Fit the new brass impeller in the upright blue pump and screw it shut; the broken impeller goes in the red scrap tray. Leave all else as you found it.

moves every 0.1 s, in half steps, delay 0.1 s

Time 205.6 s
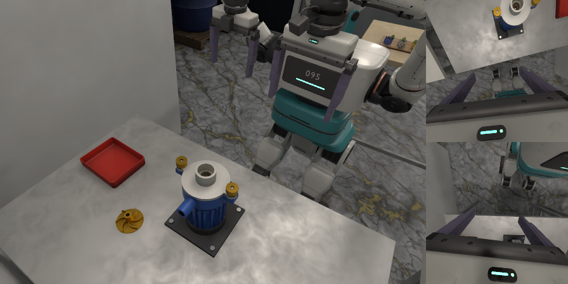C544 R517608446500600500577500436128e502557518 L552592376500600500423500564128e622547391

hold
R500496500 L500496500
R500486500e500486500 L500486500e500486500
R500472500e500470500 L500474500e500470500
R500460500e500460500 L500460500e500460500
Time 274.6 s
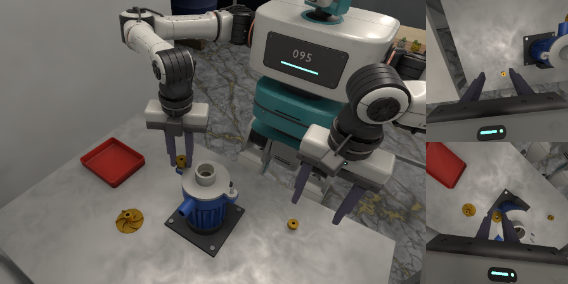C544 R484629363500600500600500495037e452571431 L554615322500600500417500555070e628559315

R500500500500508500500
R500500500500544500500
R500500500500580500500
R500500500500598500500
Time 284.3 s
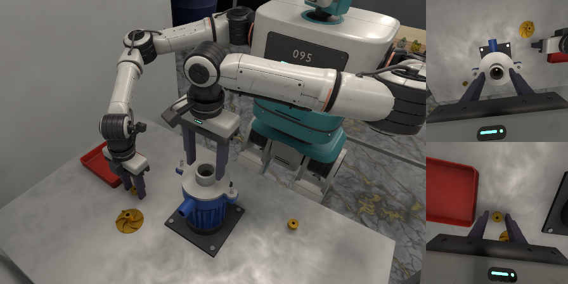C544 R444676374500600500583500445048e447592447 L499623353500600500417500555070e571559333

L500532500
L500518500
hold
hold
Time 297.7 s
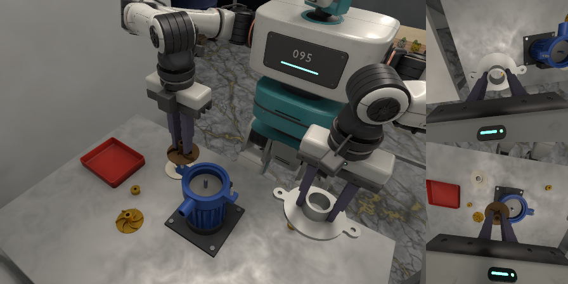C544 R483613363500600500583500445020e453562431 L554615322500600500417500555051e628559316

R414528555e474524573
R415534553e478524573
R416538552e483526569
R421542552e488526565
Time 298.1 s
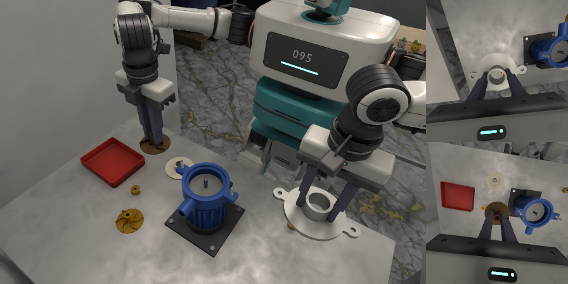C544 R463619375500600500583500445020e447566447 L554615322500600500417500555051e628559316

R422546550e492524559
R422548550e495524553
R423552549e498522553
R424554547
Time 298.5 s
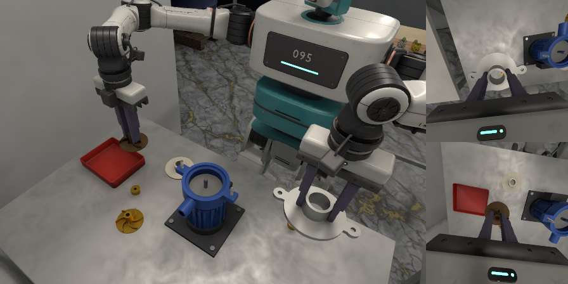C544 R446629386500600500583500445020e445572461 L554615322500600500417500555051e628559316

R427556546
R429562546
R433568543
R441570539
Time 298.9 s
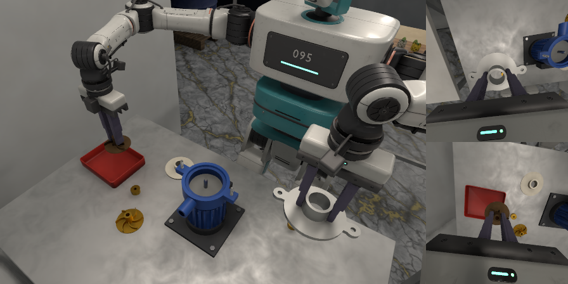C544 R429643397500600500583500445020e445577470 L554615322500600500417500555051e628559316

R457564527
R474550515
R489526507
hold
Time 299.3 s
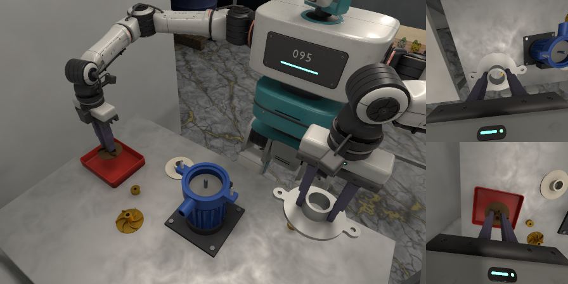C544 R419657403500600500583500445020e446582473 L553615322500600500417500555051e628559316

R500498500
R501498498
hold
hold
R503498499
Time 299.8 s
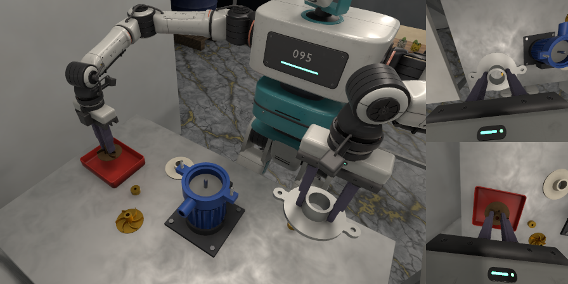C544 R419658403500600500583500445020e446582473 L553615322500600500417500555051e628559316

hold
hold
hold
R500516500
R500536500
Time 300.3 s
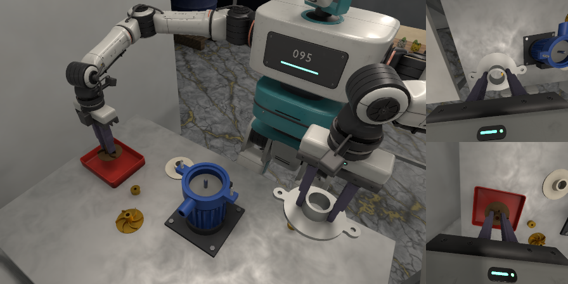C544 R419658403500600500583500445020e446582473 L553615322500600500417500555051e628559316

R500544500
R500542500
R502538501
R502534501
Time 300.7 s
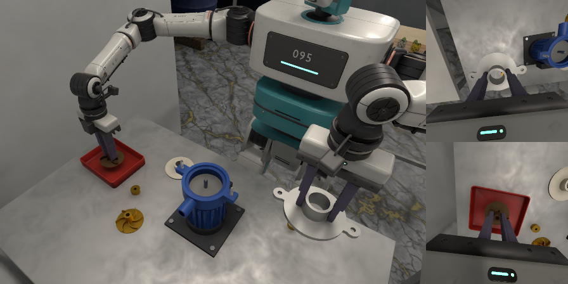C544 R419667403500600500583500445020e446585471 L553615322500600500417500555051e628559316

R500520500
hold
hold
hold
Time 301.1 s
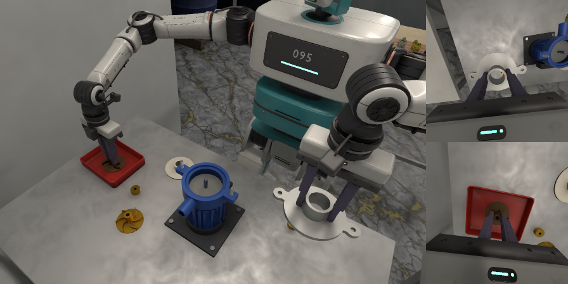C544 R419672403500600500583500445020e446586471 L554615322500600500417500555051e628559316

hold
hold
R497498501
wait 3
R501500498500500500518
hold
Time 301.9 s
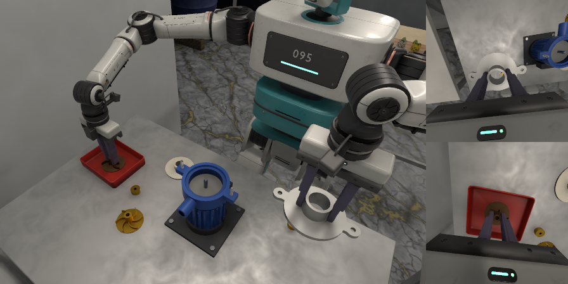C544 R419672403500600500583500445020e446586471 L554615322500600500417500555051e628559316

hold
hold
hold
R501500503
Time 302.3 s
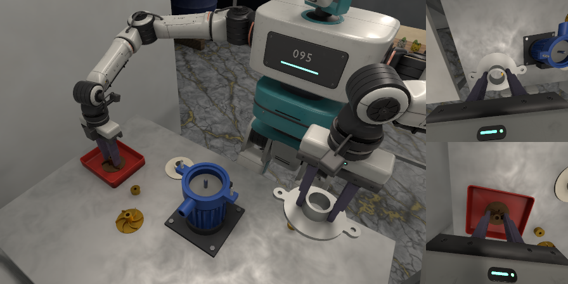C544 R419672403500600500583500445038e446586470 L554615322500600500417500555051e628559316

R501488503
R500466500
R505452489500502500500
R516450470500508500500
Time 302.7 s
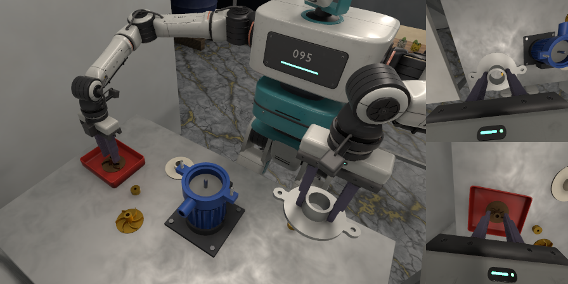C544 R419667403500600500583500444038e446585471 L554615322500600500417500555051e628559316

R527454446500512500500
R534462427500514500500
R539470418501514498500
R541478415501514498500
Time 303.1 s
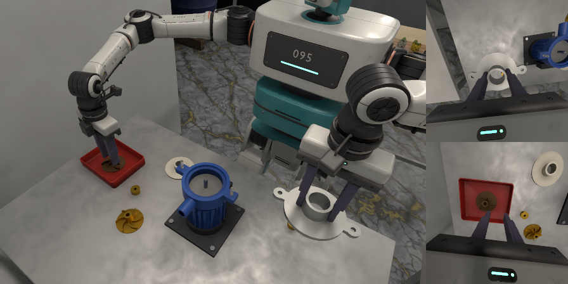C544 R425658390500600500578500437038e445583464 L554615322500600500417500555051e628559316

R540482412500516500500
R540486412499516502500
R541492410499516502500e516490421
R541496410498514499500e522494415
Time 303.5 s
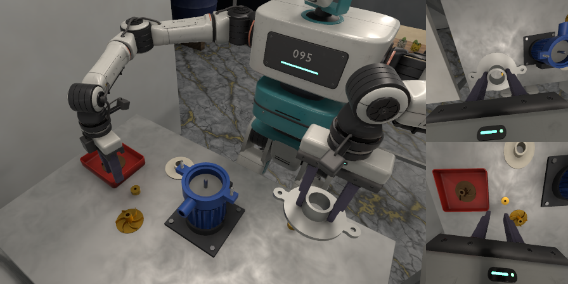C544 R434654370500600500570500428038e446583446 L554615322500600500417500555051e628559316

R539502414498514499500
R538516420500514500500
R529524438499512502500
R516528467
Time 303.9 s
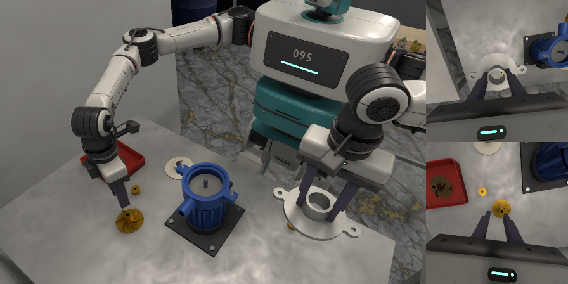C544 R443656352500600501561500421038e453583427 L554615322500600500417500555051e628558316

R504526490498504499500
R499516497498502499500
hold
hold
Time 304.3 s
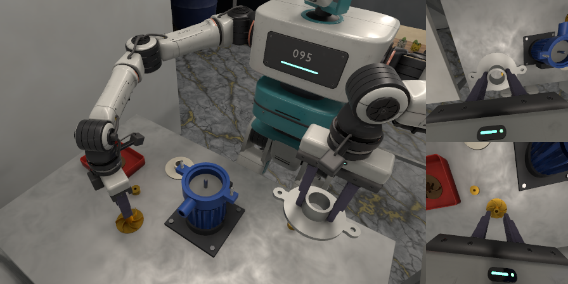C544 R444660349500600500559500419038e455585423 L553615322500600500417500555051e628559316

hold
hold
R502516501
R502534501
R499542502
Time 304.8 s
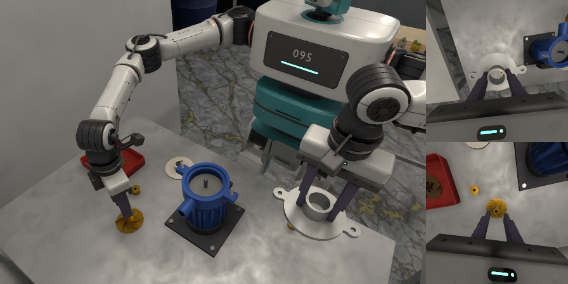C544 R444661349500600500559500419038e455586423 L554615322500600500417500555051e628559316

R499538502
R502536501
R502532501
R500520500
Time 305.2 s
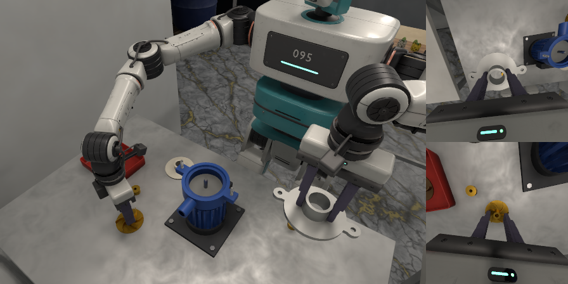C544 R444670349500600500559500419038e456590422 L554615322500600500417500555051e628559316

hold
hold
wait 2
R499498502500500500462
hold
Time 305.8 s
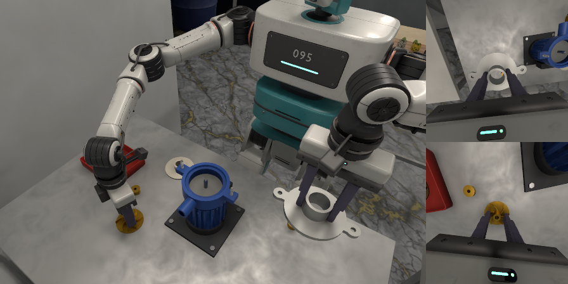C544 R444673349500600500559500419038e456591422 L554615322500600500417500555051e628559316

R500500500
hold
hold
hold
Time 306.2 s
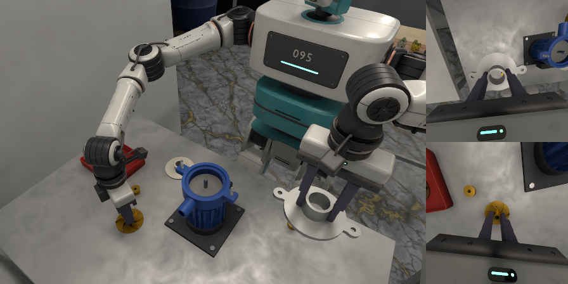C544 R444673349500600500559500419020e456591422 L554615322500600500417500555051e628559316

R500496500
R501474498500498500500
R503444499500496500500
R509418501500494500500
R513402501500490500500
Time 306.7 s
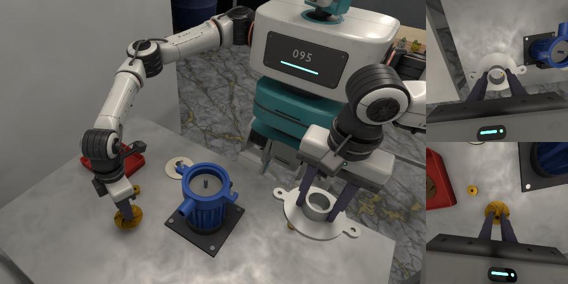C544 R445665349500600500561500421020e456588423 L554615322500600500417500555051e628559316

R522398502500490500500
R531400503500490500500
R540406504500490500500
R547410503501488498500
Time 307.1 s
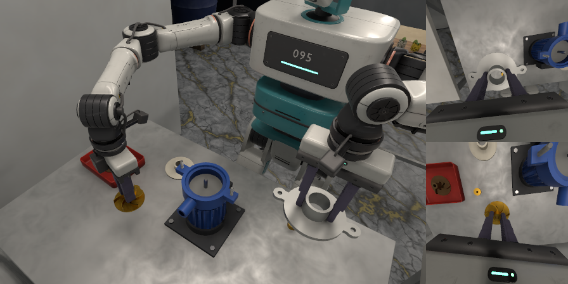C544 R450643350500600500567500426020e454579425 L554615322500600500417500555051e628559316

R557414503501488498500
R564418502500490500500
R571426504500490500500
R578434506500490500500
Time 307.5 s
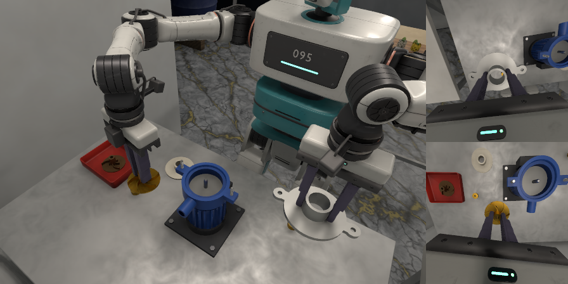C544 R463624350500600499573500432020e455570425 L554615322500600500417500555051e628559316

R587444504501490498500
R591456505501488498500e518470483
R596476505500488500500
R595496507500490500500
